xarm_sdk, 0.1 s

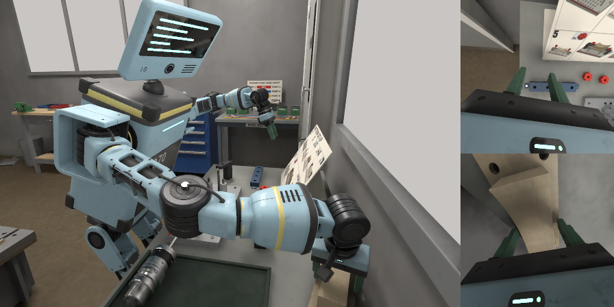R 666 -283 31, 7 26 -96, -96 27 0, 78. L 474 441 190, 37 -7 -93, -17 -99 0, 45. Base. Camera 532 -798 508, -21 93 -32, 98 22 -2
right.set_servo_cartesian([665.5, -283.5, 30.9, 179.8, 15.4, -105.9])
right.set_gripper_position(603)
left.set_servo_cartesian([474.2, 441.3, 190.2, 179.7, -22.3, -9.7])
left.set_gripper_position(349)
base.move(0.0, 0.0, 0.0)

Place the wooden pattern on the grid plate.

right.set_servo_cartesian([665.5, -283.4, 23.9, 180.0, 15.4, -105.9])
left.set_servo_cartesian([474.2, 441.2, 190.3, 179.7, -22.3, -9.7])
base.move(0.0, -0.1, 0.0)
